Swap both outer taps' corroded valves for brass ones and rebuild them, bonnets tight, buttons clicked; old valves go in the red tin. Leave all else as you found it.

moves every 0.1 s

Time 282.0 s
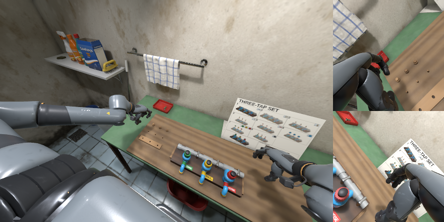C544 R598622291500600500516500599070t517504623i527590625m506590624r487540566e618561180 L464632365500600500438500421022t517481607i526427609m506456574r487460566e388545291

hold
hold
hold
hold
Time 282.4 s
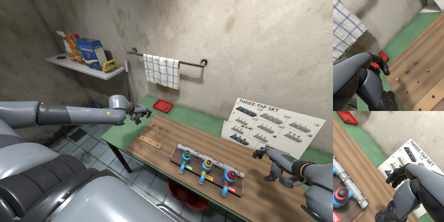C544 R598622291501600500516500599070t517504623i527590625m506590624r487540566e618561180 L464632365500600500438500421022t517481607i526427609m506456574r487460566e388545291

hold
hold
hold
hold
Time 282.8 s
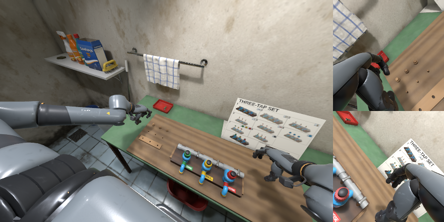C544 R598622291501600500516500599070t517504623i527590625m506590624r487540566e618561180 L464632365500600500438500421022t517481607i526427609m506456574r487460566e388545291

done
